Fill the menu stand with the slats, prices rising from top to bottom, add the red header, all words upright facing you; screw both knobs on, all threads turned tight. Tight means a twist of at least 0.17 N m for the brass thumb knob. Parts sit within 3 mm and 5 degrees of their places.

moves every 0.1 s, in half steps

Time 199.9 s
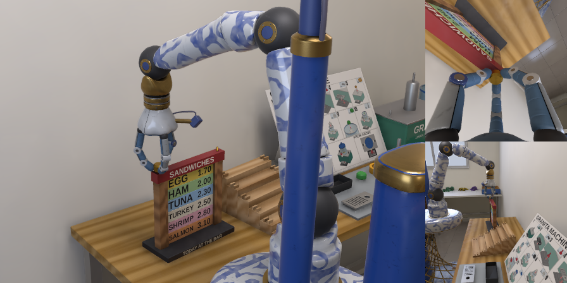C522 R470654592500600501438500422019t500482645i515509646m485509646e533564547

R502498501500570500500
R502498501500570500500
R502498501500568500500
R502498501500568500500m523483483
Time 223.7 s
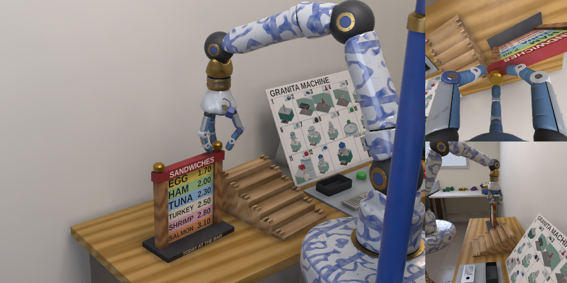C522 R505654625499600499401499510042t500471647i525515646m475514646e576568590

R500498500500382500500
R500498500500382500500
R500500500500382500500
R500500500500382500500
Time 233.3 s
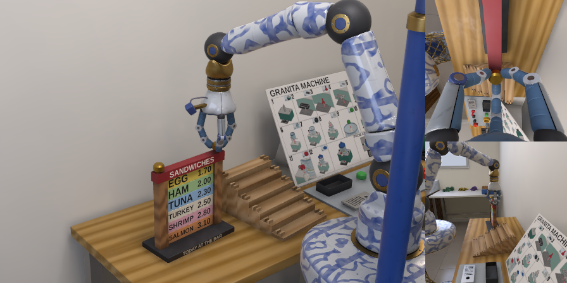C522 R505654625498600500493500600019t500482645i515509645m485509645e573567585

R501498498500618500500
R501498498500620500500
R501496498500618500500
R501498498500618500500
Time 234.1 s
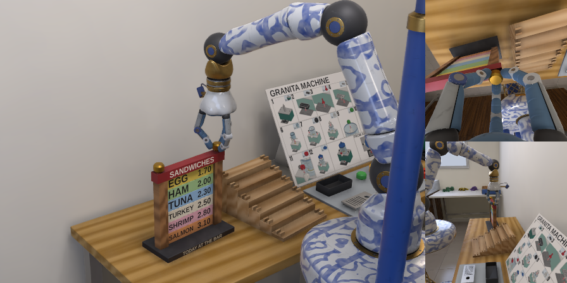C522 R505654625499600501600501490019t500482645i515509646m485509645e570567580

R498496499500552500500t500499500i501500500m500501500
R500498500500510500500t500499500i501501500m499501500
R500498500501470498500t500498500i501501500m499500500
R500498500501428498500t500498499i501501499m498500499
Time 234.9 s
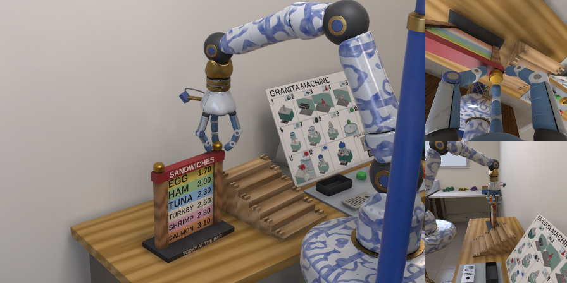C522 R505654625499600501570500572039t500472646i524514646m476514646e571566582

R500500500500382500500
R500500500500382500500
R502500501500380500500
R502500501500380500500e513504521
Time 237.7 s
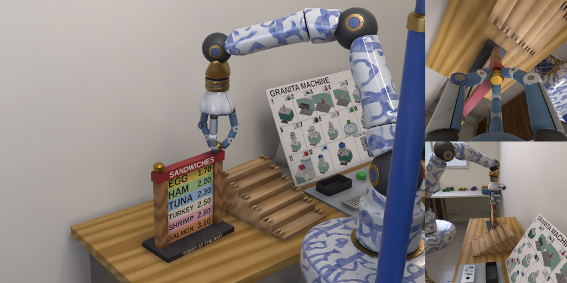C522 R505654624500600500567500425020t500482646i516508646m485509646e582575606

R503498499500616500500t500515492i482490489m517489489
R502498501500620500500t500518491i479489487m520488487
R501498498500620500500t500520489i477488485m523487485
R501498498500620500500t500521489i476488485m524486484
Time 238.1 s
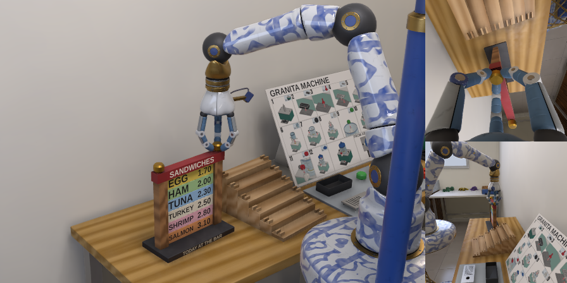C522 R505654625500600499484499401019t500482646i516508645m485509646e580571599

R501498498500618500500
R501498498500618500500t500520489i476488484
R501498498500620500500
R501498498500620500500
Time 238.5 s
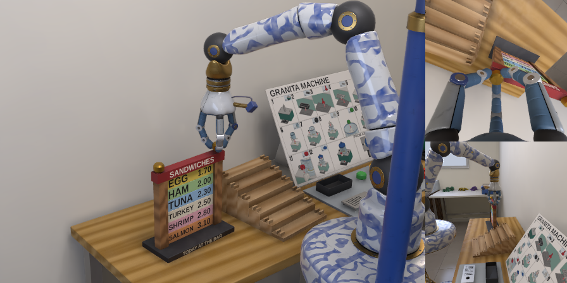C522 R505654625499600499413499451019t500483646i516508645m485509646e577569594

R501498498500618500500
R500498500500618500500
R498498499500620500500
R498498499499620502500
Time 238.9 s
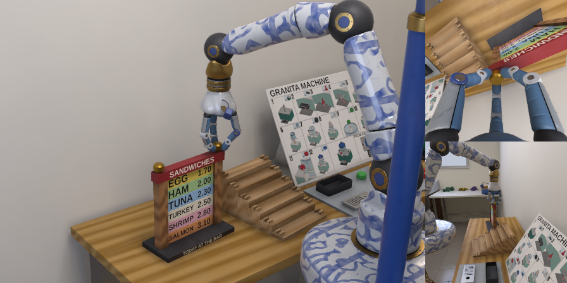C522 R505654624499600500407499537019t500483646i516508645m485510646e575568589

R500498500499618502500i475489485m523484484
R500498500500618500500e496498490
R500498500500618500500
R500498500500620500500
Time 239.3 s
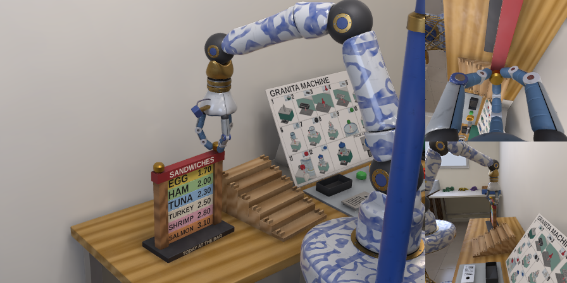C522 R505654624498600500470499596019t500483646i516507645m486510646e574567586

R500498500500620500500
R500498500500618500500
R500498500500618500500i474491485m522483484
R500498500500620500500
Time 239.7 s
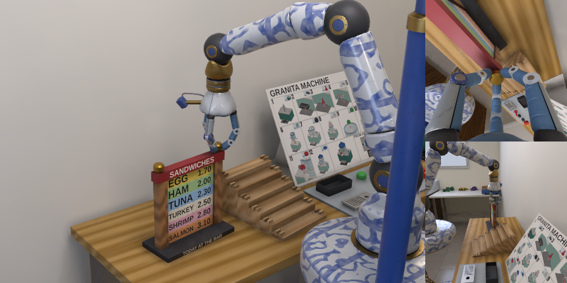C522 R505654624499600501556500583019t500483646i516508645m485510646e572567583

R502498501500620500500
R502498501502618501500
R502498501502618501500
R503498499500614500500t500515492i482490489m519490488
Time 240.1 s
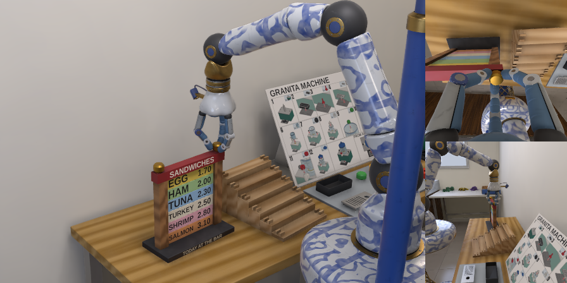C522 R505654625499600501600501509019t500483646i513511645m483506646e570567580

R501498498500588500500t500505498i494496497m508497497
R501498498500552500500t500499500i501499500m501502500
R501498498500510500500t500499500i502500500m500501500
R501498498500470500500t500499500i501501500m499501500
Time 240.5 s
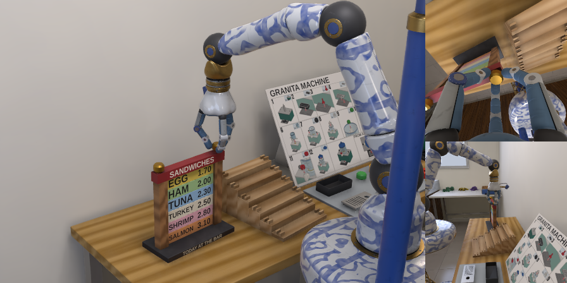C522 R505654625500600501598501482023t500480646i517510646m482508646e569567579

R500498500500428500500t500499499i501501499m498501499
R502500501500396500500t500495500i505503500m495504500
R502500501500384500500t500491500i509504500m493505500
R500500500500382500500m494505501
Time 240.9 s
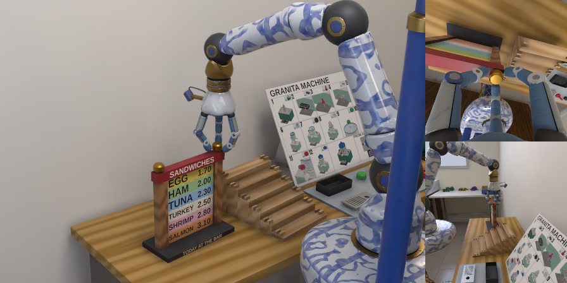C522 R505654624499600501584500554037t500473646i523514646m477512646e570567581

R500500500500380500500e512500518
R500500500500380500500i501500500
R502498501500382500500
R500500500500382500500i500500501
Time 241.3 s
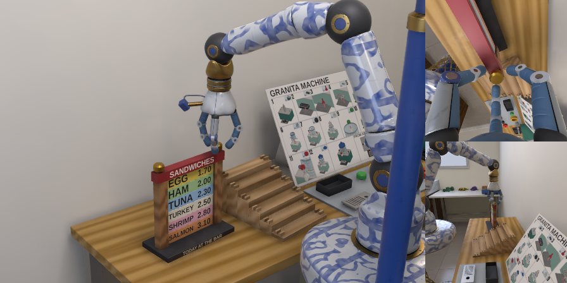C522 R505654624498600501510500600042t500471646i525515646m475514647e573567584

R500500500500382500500
R499500502500382500500
R500500500500380500500
R500500500500380500500
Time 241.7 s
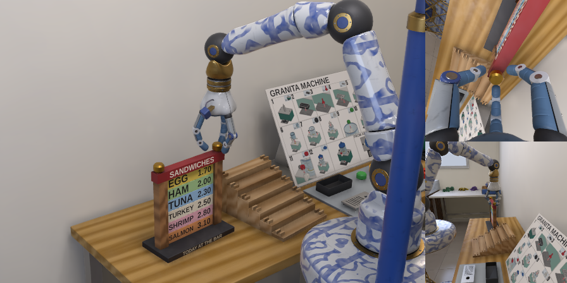C522 R505654624498600500428499570043t500471646i526515647m475514647e574567587

R500498500500382500500
R500498500500382500500e511506524
R502500501500382500500
R502500501500382500500
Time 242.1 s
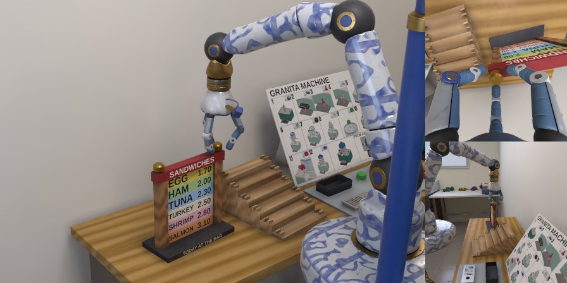C522 R505654625499600499401498489043t500471646i526515647m475514647e577568591

R500500500500380500500
R500500500500380500500
R500500500500382500500
R500500500500382500500
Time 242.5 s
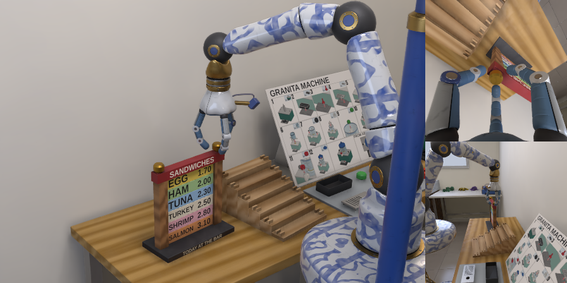C522 R505654624500600499447499415043t500471646i526515647m475514647e578570596

R498500499500382500500
R500500500500382500500
R500500500500382500500e513514530
R500500500502380501500t500502501i497498500m503499500
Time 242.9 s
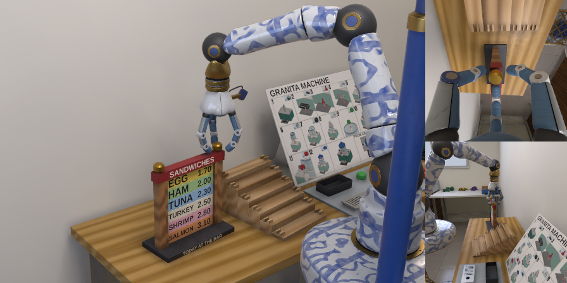C522 R505654624500600500533499406042t500471646i526515647m475514647e580572601

R500500500502380501500t500507501i492495500m508496500
R501500498500390500500t500512500i489493500m511494500
R500500500500432500500t500504498i495497498m505497498
R502500501500476500500t500511496i487492494m513492494
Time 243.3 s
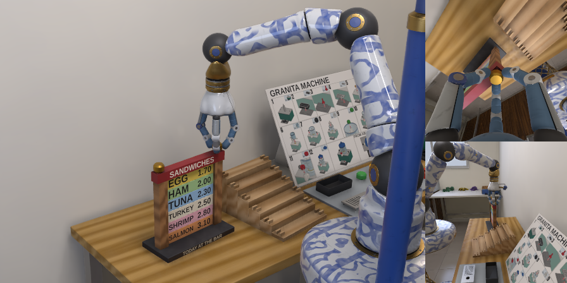C522 R505654624500600501583500444024t500480646i517511646m483510646e583575606

Rt500502500i498499499m501499500
R500498500t500507498i490494496m509495497
Rt500513494i482489490m517491491
Rt500518490i477486485m523487485
R500500500500526500500t500517491i478486486
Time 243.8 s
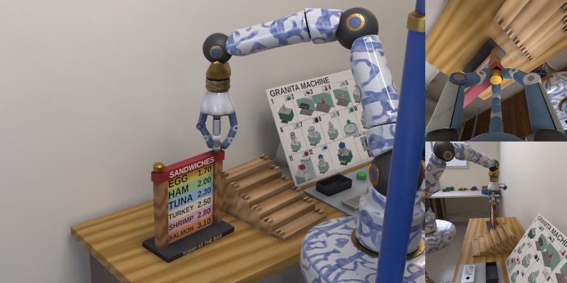C522 R505654624500600500583500444019t500482646i515510646m485509646e583575606

R500498500500572500500t500514493i482488489m518489489
R500498500500606500500t500513494i483489490m516489490
R500498500500618500500t500514493i481489489m517488489
R500498500500618500500t500517492i479487487m519487487
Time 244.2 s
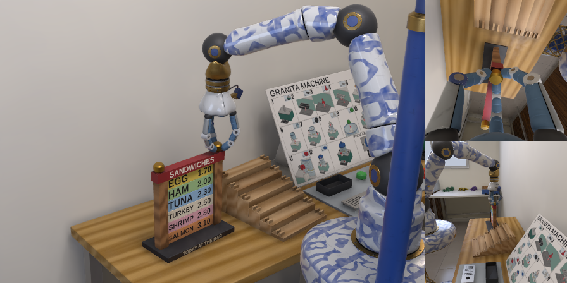C522 R505654624500600500529500404019t500482646i515509646m486509646e581572601

R500498500500618500500t500519490i476486485m522486485
R502498501500618500500t500520490i475485484m523485484
R502498501500618500500e493494482
R502498501500618500500
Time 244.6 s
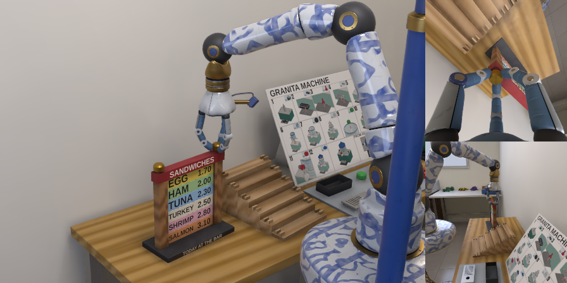C522 R505654624500600499444499417019t500482646i515509646m486509645e578570596

R502498501500618500500
R502498501500618500500
R503498499500618500500
R503498499500608500500
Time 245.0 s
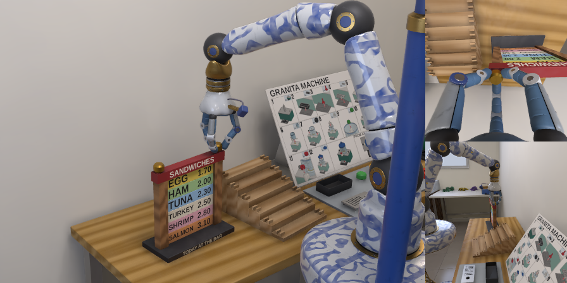C522 R505654625499600499400499491019t500482646i515510646m486510645e576568591

R501498498500588500500
R501498498500574500500i476485483m522483484
R501498498500570500500
R501498498500572500500
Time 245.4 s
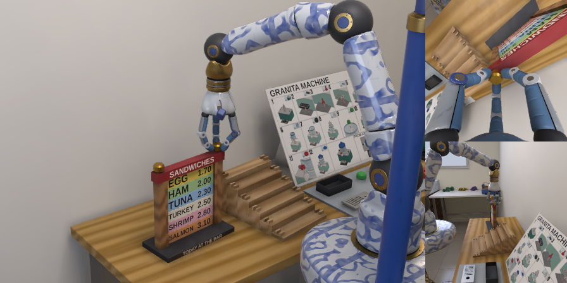C522 R505654625499600499413499550019t500482646i515510646m486509646e575568588

R501498498500572500500
R501498498500570500500
R501498498499570502500
R501498498500570500500
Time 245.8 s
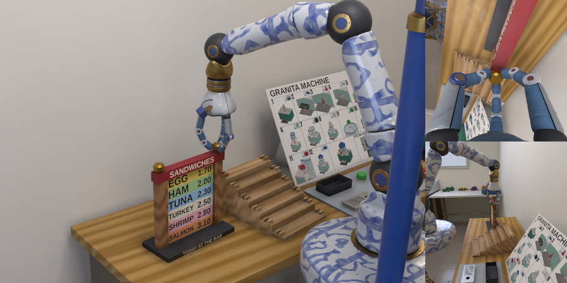C522 R505654625498600500451499587019t500482646i515510646m486509646e574567586

R501498498500570500500
R501498498500570500500
R501498498500570500500
R501498498500572500500
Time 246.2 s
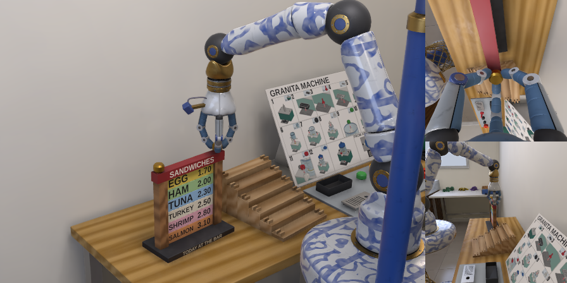C522 R505654625498600500502500600019t500482646i515510646m486509646e573567584

R501498498500572500500
R501498498500570500500
R501498498500570500500
R499498497500570500500
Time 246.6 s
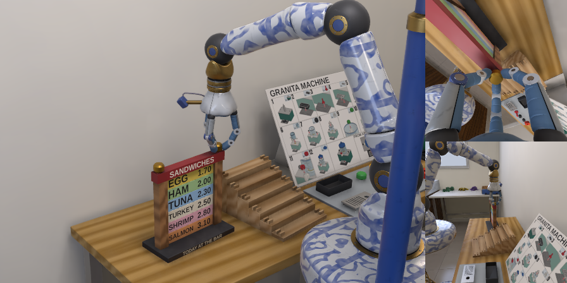C522 R505654625498600501553500585019t500482646i515510646m486509645e572567582

R499498497500570500500
R498498499500570500500
R498498499500572500500
R500498500500572500500
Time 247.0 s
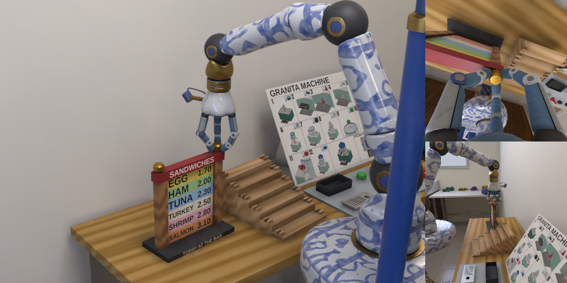C522 R505655625499600501589501546019t500482646i515510646m486509646e570567581

R498498499500570500500
R498498499501570498500t500520489i477484484m522483484
R500498500500572500500e498500499
R500498500500556500500
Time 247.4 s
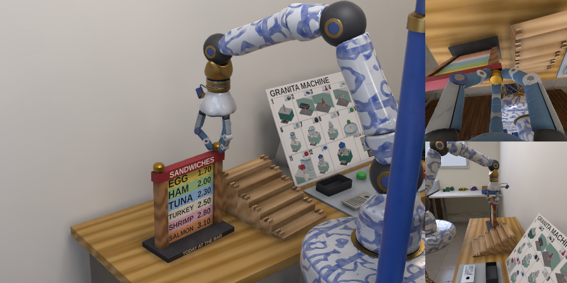C522 R505655624500600501600501494019t500482646i515509646m486509646e569567580

R500498500500526500500
Rt500515493i483488490m515487490
Rt500515492i483488489m516486489
Rt500514493i484489490m515487490
hold
Rt500512494i486491492m512490492
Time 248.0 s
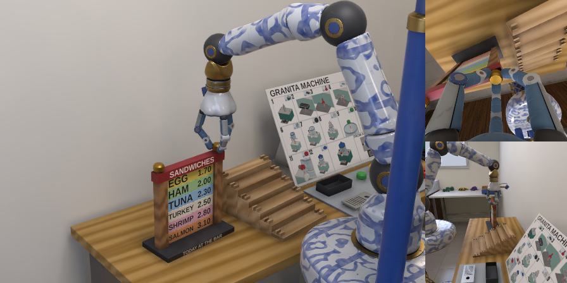C522 R505654624500600501599501483019t500482646i515509646m485509646e569567580

R498498499500502500500t500504498i495497498m504496498
R498498499500504500500t500499500i501500500m499500500
R500498500500502500500t500499500i501500500m499500500
R500498500500490500500t500498500i501501500m499500500
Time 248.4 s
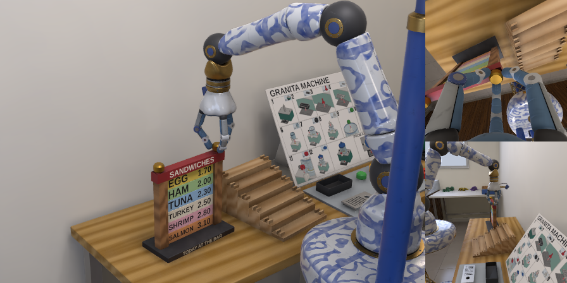C522 R505654624500600501598501482024t500480646i517511647m484510646e569567579

R500500500500452500500t500498500i501501500m498500500
R500500500500414500500t500495500i505503500m494503500
R500500500500396500500t500492500i509504499m492504500
R500500500500394500500i507503499m493504500
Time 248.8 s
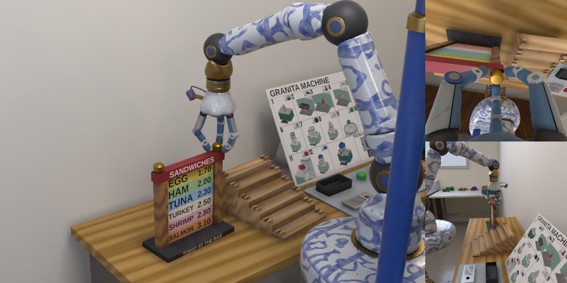C522 R505654624499600501590500544037t500473646i523514646m478513646e570567581

R500500500500394500500i504502500
R502500501500392500500
R502498501500392500500
R500498500500392500500
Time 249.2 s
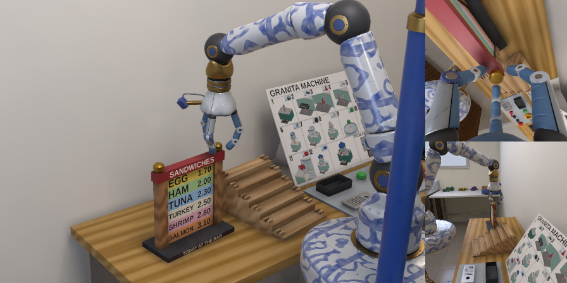C522 R505654624499600501530500595042t500471646i526515647m475515646e572567583

R500500500500394500500
R500500500500394500500
R500500500500392500500
R500500500500392500500t500502500i498498500m502499500
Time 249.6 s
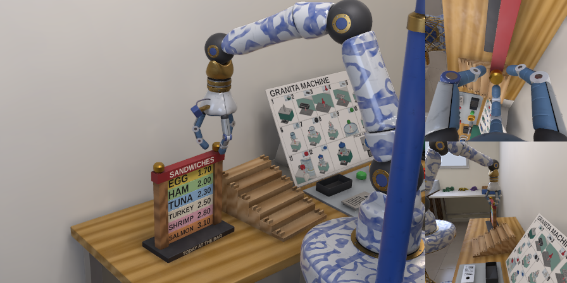C522 R505654624498600500452499588042t500471646i526515647m475515646e574567585

R500500500500394500500t500507500i493496500m507496500e510504522
R500500500500402500500t500511500i490494500m510494500
R500498500500438500500t500503500i497498500m502499500
R500500500498478499500t500506498i492495496m508495497
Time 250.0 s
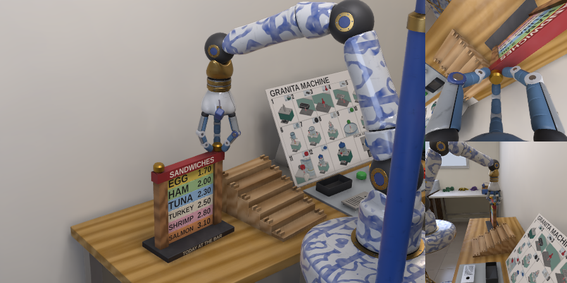C522 R505654624498600500412499548026t500479646i518511647m482511646e575568589

R500500500498496499500t500513494i483490491m517490491
Rt500520490i475486484m525485484
Rt500517492i479488487m522488487
Rt500512494i484491491m517491491
hold
Rt500512495
R501496498
hold
Rt500513494i482490490m518491490
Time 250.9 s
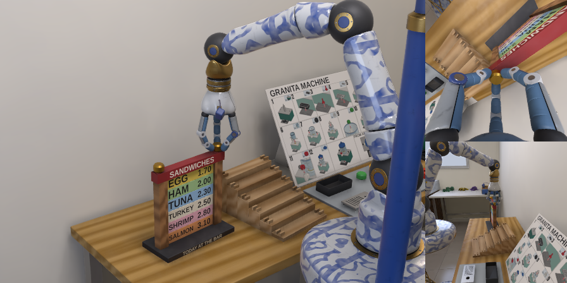C522 R505654625499600499412499547020t500482645i515509645m484509645e575568589

Rt500515492i480488488m521489487
Rt500517491i477487486m523488485
R500498500500516500500t500518490i476486484m524487484
R500496500500544500500
R499496497500562500500t500515492i479488487m521489487
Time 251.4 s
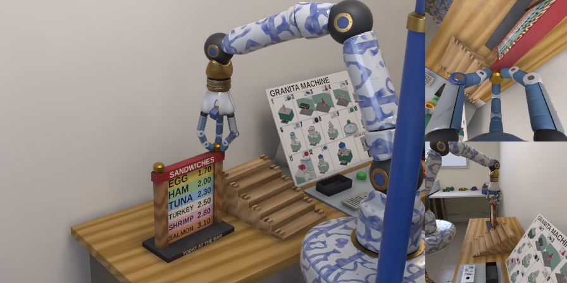C522 R505654625499600499424500565019t500482645i515508645m485509645e575568588

R501496498502568501500t500513494i482490490m518491490
R501496498502568501500t500515493i479489488m520489488
R498496499500568500500t500517491i476488485m522487486
R498498499499568502500t500518491i475487484m523486485
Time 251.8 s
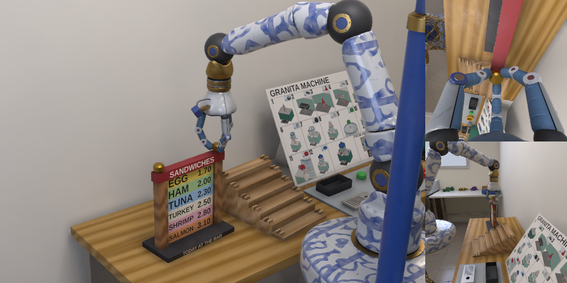C522 R505654624498600500466500594019t500482645i516508645m485510645e574567586

R500498500500568500500i475488484m523485485
R500496500500568500500t500518490m522484485
R500496500500568500500i473491484m520482485
R500496500500570500500i473494484m519481485
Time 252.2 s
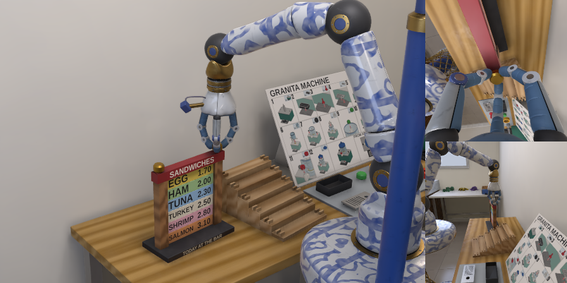C522 R505654624498600500516500599019t500483645i517504645m488513645e573567584

R500496500500570500500
R500496500502558501500i471495484m518479485
R500500500500494500500
Ri471498484m516477485
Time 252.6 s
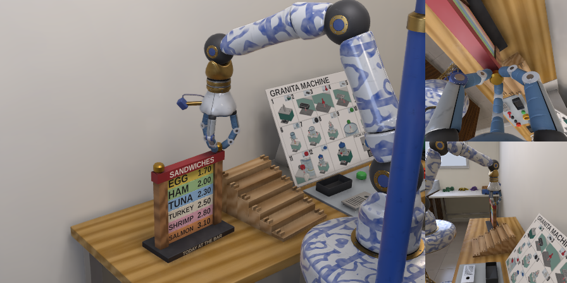C522 R505654624498600500533500594018t500484645i516505645m487513645e572567583

hold
hold
R503498499t501516491i472497484m518477484
Rt501518490i470496482m520476482
R503498499500508500500t501520488i467494479m523474479
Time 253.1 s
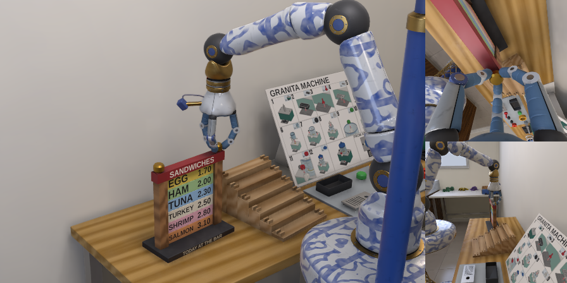C522 R505654624499600500533500595018t500484645i516505645m486512645e572567583

R504498500500516500500t501521488i466495479m523474478
R504498500500518500500t501521488i466495478m523473478
R504498500500518500500t501521488
R504498500500514500500t501521488i465496478m523472478
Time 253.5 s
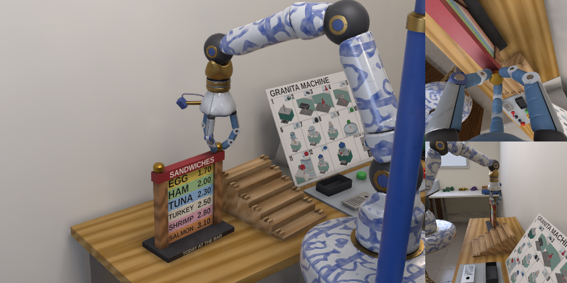C522 R505655624499600500543500590018t500484645i516505645m487512645e572567583

hold
hold
R502498501500500500500t501521488i465497478m522471478
hold
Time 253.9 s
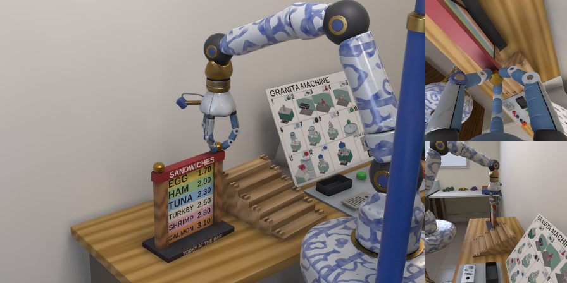C522 R505655625499600500543500590018t500484645i515505645m486512645e572567583

Rt501521488i465498479
hold
R500500500500500500500t501521488i465499478m522471478
hold
hold
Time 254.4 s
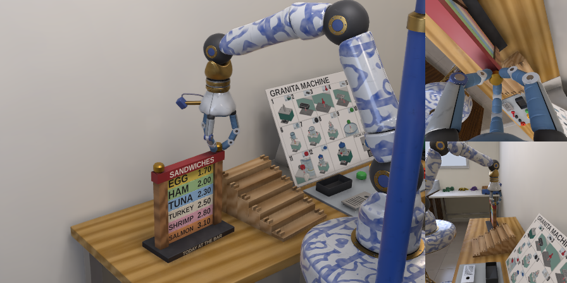C522 R504655625499600501543500590018t500484645i515506645m485511645e571567583

Rt501521488i465499479m522470478
Rt501517491i470499483m520475482
R504498500500504500500t500507497i488500495m509491495
R505498498500506500500t500499500i501500500m501500500
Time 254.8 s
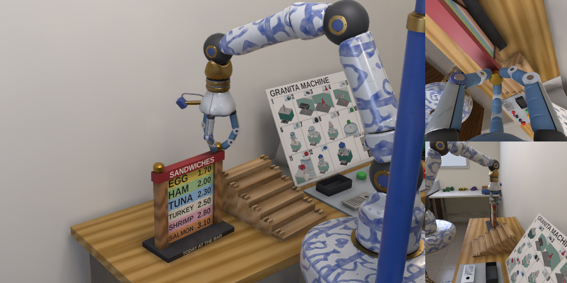C522 R505654624499600501543500590019t500483645i516506645m486512646e572567583

Rt500499500m499500500
Rt500499500i500501500m498500500
R502500501500502500500t500498500i499502500m497500500
Ri499503499
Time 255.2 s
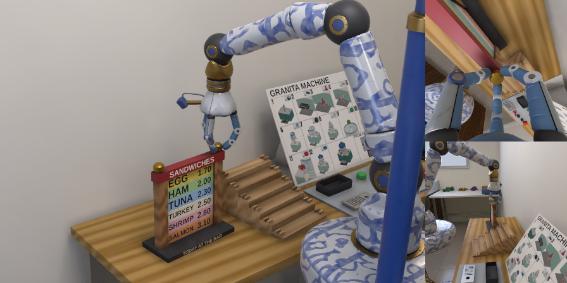C522 R505654624499600501545500589024t500480645i519506646m483513646e572567583

Rt500498499
Rt500500499
Rm499500500
Ri498501499
R500492500t500494501i504505500m494502500
R500478500t500491502i508508501m492503501
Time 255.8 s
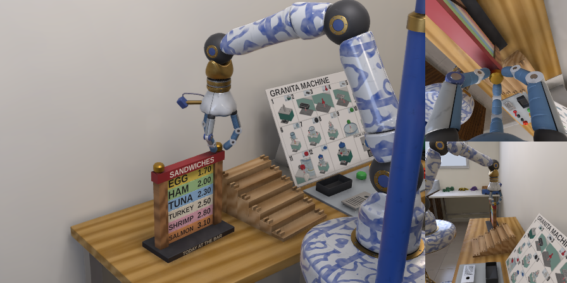C522 R505654624499600501545500589028t500478645i520510645m481513646e572567583

R503458497502500505500t500493501i506506501m494502500
R507438494508500512500t500493501i506504501m494502500
R515426489518500525500i504502501
R531426478527500540500
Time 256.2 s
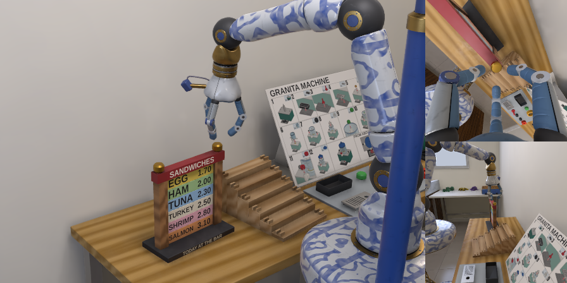C522 R506642624489599507545499589047t500469646i527516646m473516646e580562575

R546434468534500547500
R556448461535500550500t500499500
R553464462528500540500
R543478470516500524500
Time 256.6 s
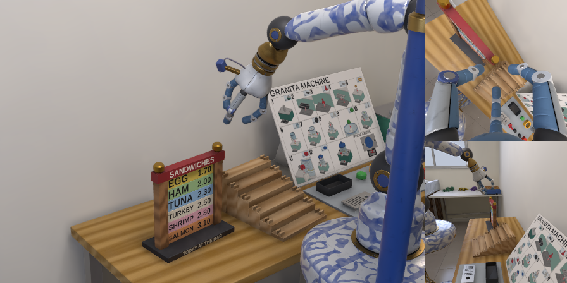C522 R516630617456585530547493588049t500467646i528516646m472516646e607558549

R525490482507500509500
R509498493
R503500499500500500500
hold
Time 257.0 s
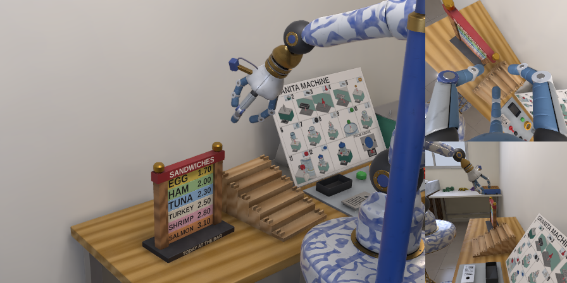C522 R519628614452582533547492588049t500467646i528516646m472516646e612560544

hold
hold
hold
hold
